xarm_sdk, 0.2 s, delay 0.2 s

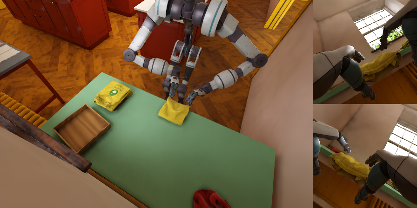R 471 116 -2, 78 19 -60, 58 14 80, 119, tips 21 -14 152, 30 130 154, 6 130 155. L 480 262 -7, 86 -22 -46, -44 11 -89, 119, tips 21 14 152, 30 -130 153, 6 -130 154. Base. Camera 1233 352 974, -51 -26 -82, -48 88 2
right.set_servo_cartesian([470.6, 115.6, -2.0, 126.7, -0.1, 103.9])
right.set_gripper_position(850)
right.move_thumb(21.2, -13.9, 151.8)
right.move_index(30.1, 129.6, 153.6)
right.move_middle(5.6, 130.0, 154.7)
left.set_servo_cartesian([479.6, 262.4, -6.6, -117.1, 0.2, -104.2])
left.set_gripper_position(850)
left.move_thumb(21.4, 13.8, 151.5)
left.move_index(29.9, -130.0, 153.5)
left.move_middle(6.2, -130.4, 154.1)
base.move(0.0, 0.0, 0.0)

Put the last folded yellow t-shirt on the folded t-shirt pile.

right.set_servo_cartesian([477.3, 115.4, -6.7, 120.9, -0.4, 103.9])
right.move_thumb(21.3, -13.7, 152.4)
right.move_index(30.0, 129.5, 153.6)
right.move_middle(5.7, 130.2, 154.9)
left.set_servo_cartesian([481.1, 262.9, -11.2, -114.9, 0.4, -104.2])
left.move_thumb(21.4, 13.8, 151.3)
left.move_index(30.2, -129.8, 153.0)
left.move_middle(6.3, -130.1, 153.9)
base.move(-0.1, 0.0, 0.0)
